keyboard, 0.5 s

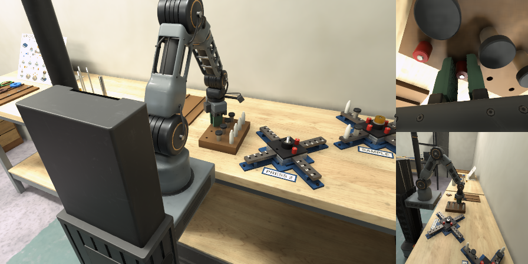R 49 555 936, 0 100 0, 33 0 -94, 16. Base. Camera 1465, -3 54 84, 100 5 0

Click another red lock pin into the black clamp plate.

> r1 x8
